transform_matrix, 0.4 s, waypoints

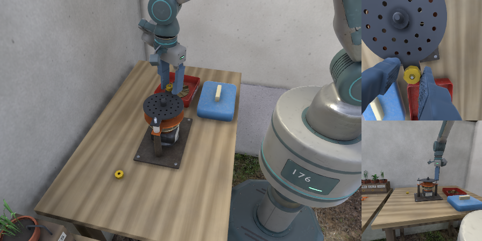R 192 -498 167, -1 -4 -100, -14 -99 4, 35. Base. Camera 711 -124 620, -61 -38 -69, -52 85 0
matrix: 0.991 -0.136 -0.007 0.192 -0.136 -0.990 -0.042 -0.498 -0.001 0.043 -0.999 0.167; gripper: 0.035
base: 0.000 0.000 0.000

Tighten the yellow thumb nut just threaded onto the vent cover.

matrix: 0.682 0.730 0.040 0.204 0.731 -0.682 -0.027 -0.493 0.008 0.048 -0.999 0.168
